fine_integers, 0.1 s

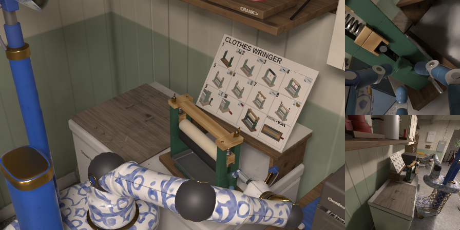R 416 -185 150, 25 92 -30, 20 -35 -92, 38, tips 0 -26 146, 26 14 146, -23 12 146. Base. Camera -436 -832 1121, 55 62 -56, 74 -67 -1
41559,-18544,14957,-18888,-205,-3738,3809,0,-2554,14577,2555,1421,14567,-2332,1228,14588,0,0,0

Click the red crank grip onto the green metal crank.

40877,-20775,16026,-19036,-291,-3894,3963,0,-2732,14632,2502,1450,14630,-2406,1379,14629,0,0,4
